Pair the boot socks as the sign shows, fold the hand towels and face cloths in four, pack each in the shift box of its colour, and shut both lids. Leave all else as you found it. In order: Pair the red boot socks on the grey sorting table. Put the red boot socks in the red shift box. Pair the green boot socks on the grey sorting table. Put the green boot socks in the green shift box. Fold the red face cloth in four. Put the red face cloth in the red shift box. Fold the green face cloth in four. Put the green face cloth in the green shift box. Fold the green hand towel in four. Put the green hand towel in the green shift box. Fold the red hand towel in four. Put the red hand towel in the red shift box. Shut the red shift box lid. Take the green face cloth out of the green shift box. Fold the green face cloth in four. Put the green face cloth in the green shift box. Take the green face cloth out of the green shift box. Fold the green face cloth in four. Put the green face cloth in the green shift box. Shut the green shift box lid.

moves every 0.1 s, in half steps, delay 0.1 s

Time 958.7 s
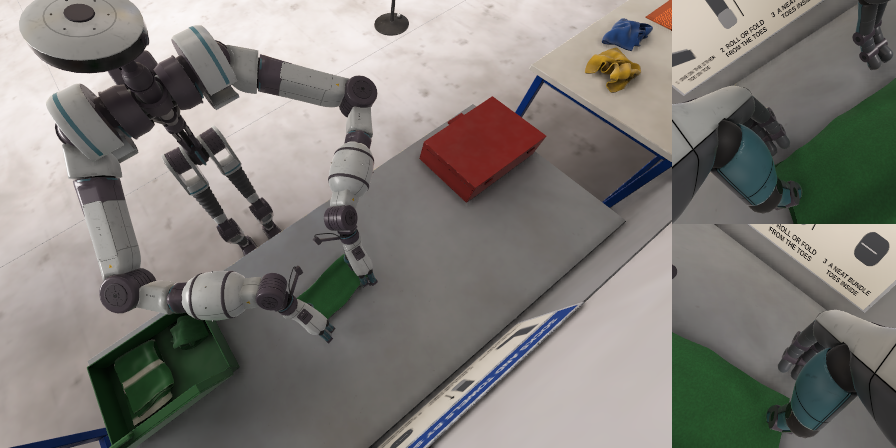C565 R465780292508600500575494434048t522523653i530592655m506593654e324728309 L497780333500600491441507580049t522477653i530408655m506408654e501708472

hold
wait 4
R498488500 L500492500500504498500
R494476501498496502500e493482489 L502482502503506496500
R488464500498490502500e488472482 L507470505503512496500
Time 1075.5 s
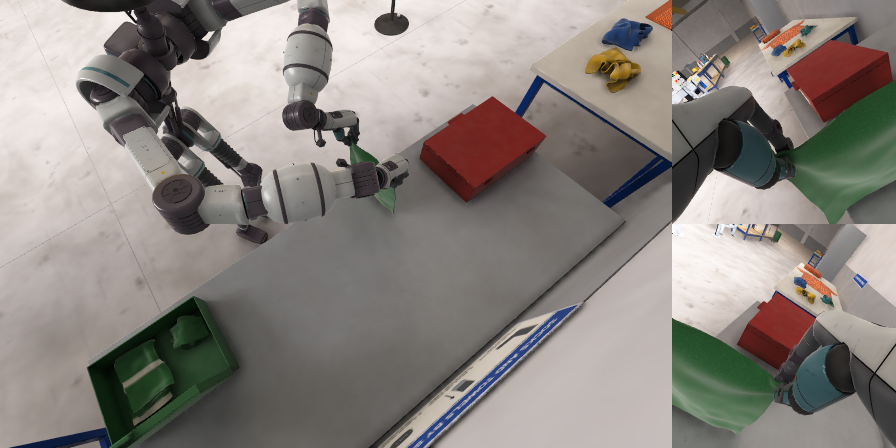C565 R524725395512598514576482563000t521550653i528567656m506553651e392664343 L491729441518598507418519446000t523450654i533434656m505442653e467636527

R472506480e469504478 L472506480500500498500
R471508478e470504480 L472510480502500498500
R473506478500500498500e470504480 L473506478
R473506478e468506480 L472506480
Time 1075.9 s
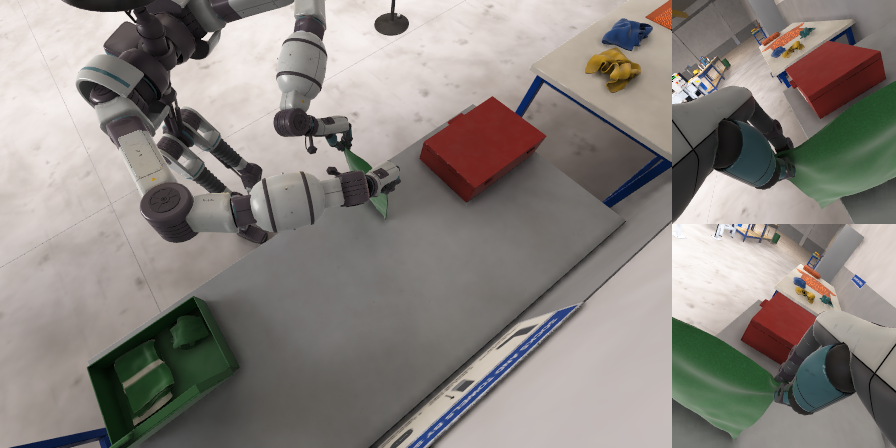C565 R519726391514598515576480562000t521550653i528567656m506553651e385664339 L486730437519598508418520446000t523450654i533434656m505442653e466636521

R468510480502500500500e470508480 L472508480
R470506480e470506482 L472508480502500498500
R473508478502500498500e470508482 L472510480
R472510480e468510482 L472510480502500498500
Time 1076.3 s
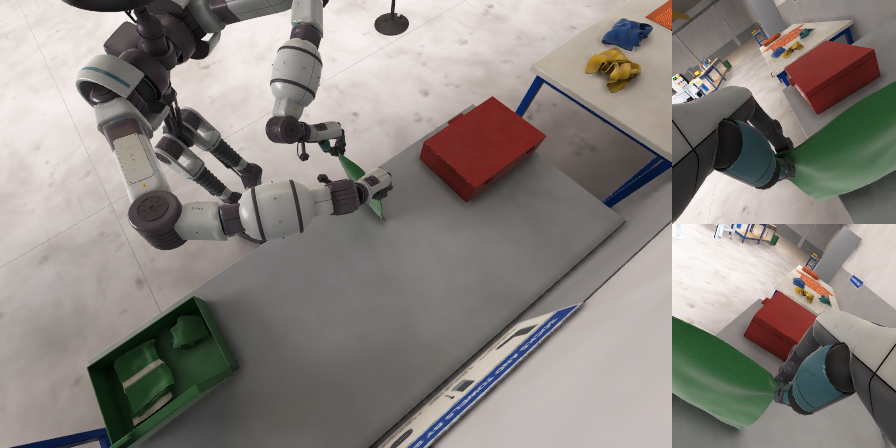C565 R513727386514598516576479562000t521550653i528567656m506553651e378666334 L480732433520598509418521447000t523450654i533434656m505442653e465638515

R471514478502498498500e472512484 L474512480
R472512480 L474510480500500498500
R472510480502500498500 L474510480501500496500
R472516482 L472516482
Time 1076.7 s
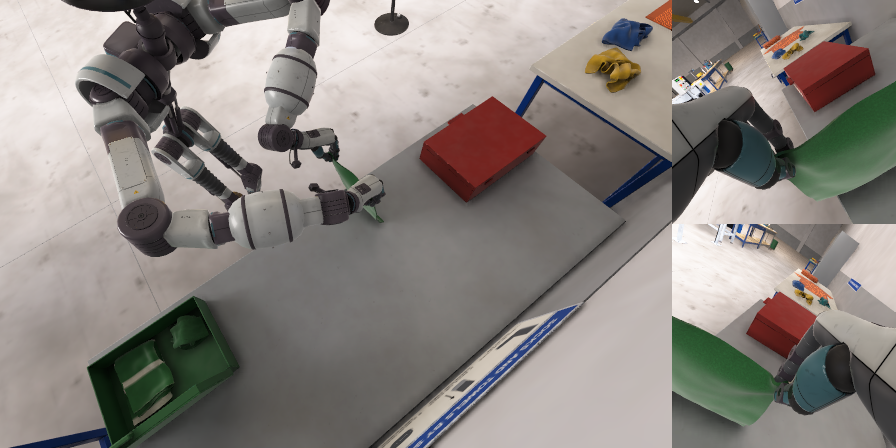C565 R507730382516597517575477562000t521550653i528567656m506553651e372668331 L474735429521597509419523447000t523450654i533434656m505442653e464640508

R473516478502500498500 L474516480502500498500
R474514480 L474514480
R475516478500500498500 L474516480502500498500
R474516480500500498500 L476514483
